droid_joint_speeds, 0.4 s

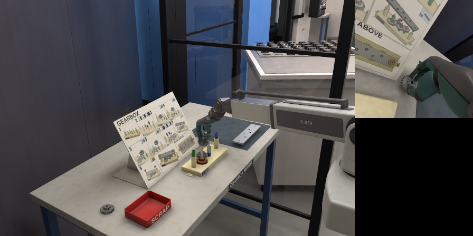R joints 24 79 213 9 -42 -14, 784 -284 34, 0 0 -100, 97 -24 0, 19, tips 15 31 122, 24 65 122, 6 65 123, -8 28 65, -16 31 56. Torso joints 711. Base. Camera 22 999 778, 53 -75 -39, -82 -57 -3

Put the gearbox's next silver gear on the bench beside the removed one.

[0.00, -0.03, 0.005, 0.01, 0.03, -0.01, 0.95, 0.000, 0.000, 0.000, 0.000, 0.000, 0.000, 0.000, 0.000, 0.000, 0.000, 0.000, 0.000, 0.000, 0.000, 0.000, 0.000, 0.000, 0.000, 0.000]
